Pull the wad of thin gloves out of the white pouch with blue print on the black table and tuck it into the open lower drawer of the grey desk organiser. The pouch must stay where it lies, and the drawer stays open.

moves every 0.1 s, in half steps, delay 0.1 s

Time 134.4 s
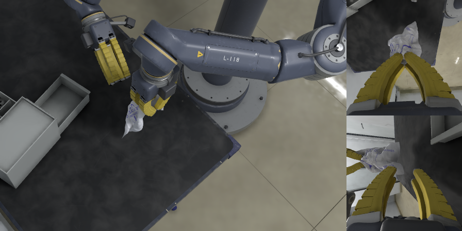C562 R496756406545542421479591537041e478726539 L516731375500600500574500568000e601681386

R501502496507498505460 L495528503
R504502490513496508500 L493558507
R504502486517496511500 L491576509
R506504487519496511500 L493572505
R504502488519494511500 L505562495
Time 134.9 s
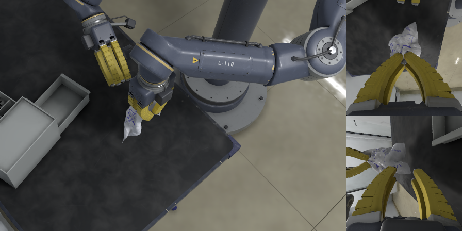C562 R497757404544553427472585545032e475720533 L514744377500600500574500568000e599689389

R504502488519494511500 L522554479
R506504489519494511500 L529548468
R506504489519496511500 L529548468502500502500
R504502488517496511500 L529540468511500510500
R504502488516496513500 L534530467521500520500
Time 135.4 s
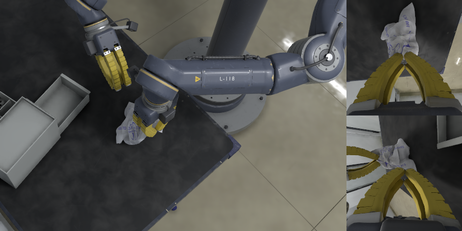C562 R498757401541567438463574556000e473713524 L521757370498600503574499568000e605696390

R504504486518494513500 L536524465527500524500
R504502488517494511500 L531522469525500524500
R503500492511496506500 L517514480516500517500
hold
hold
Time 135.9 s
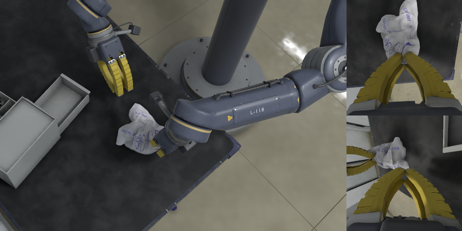C562 R499758399538577448455564562000e473707516 L527761364483597519574500568000e615700389

hold
hold
hold
R512516490
R522532479
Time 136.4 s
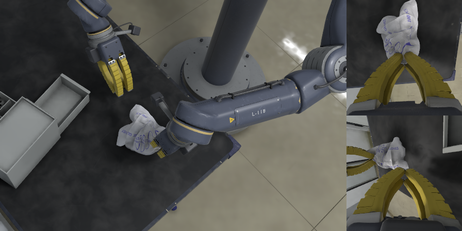C562 R499759399538577448455564562000e474707515 L527761364483597519574500568000e615700389

R528542474
R524538475
R519534481
R513530484
R508528487
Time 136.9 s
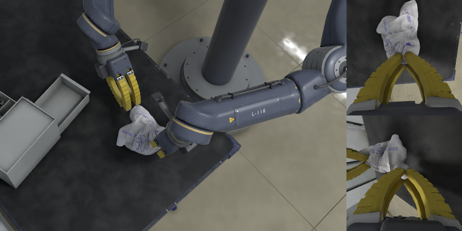C562 R505769393538577448455564562000e481712509 L527761364483597519574500568000e615700389

R510524487
R507520491
R503516496
R502512498
R502510498
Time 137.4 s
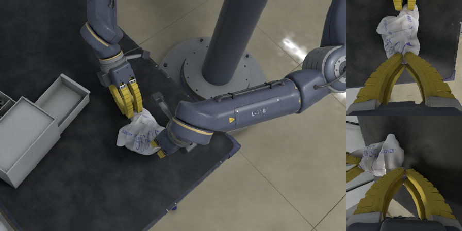C562 R507773391538577448455564562000e485714507 L527761364483597519574500568000e615700389

R500508498
hold
hold
hold
L509506493511500510500
L516512488521500520500
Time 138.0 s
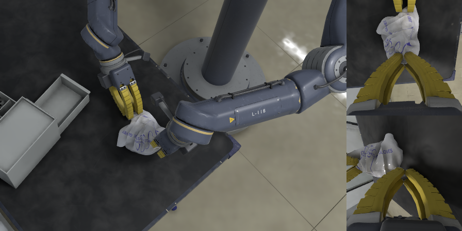C562 R507774391538577448455564562000e485714507 L527761364482596520574500567000e616701389

L525516482527500524500
L521516483528500527500
L521514483528500527500
L523516485527500524500
L521514485527500524500
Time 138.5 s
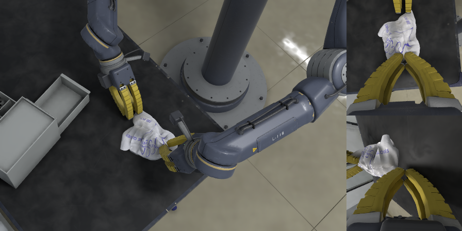C562 R507774391538577448455564562000e485714507 L532765360462583541574500567000e620705391

L519514485525500522500
L512510490516498515500
hold
L502500500500500500500
hold
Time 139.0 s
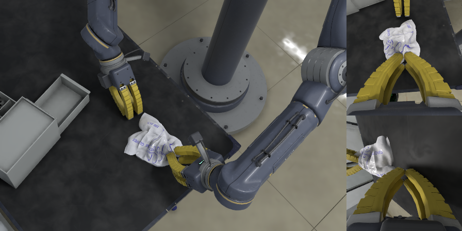C562 R507774391538577448455564562000e485714507 L535767358452571552574500568000e617705392

L500500500
R502498498
R505484495
R508468487
R509460483
R511466481
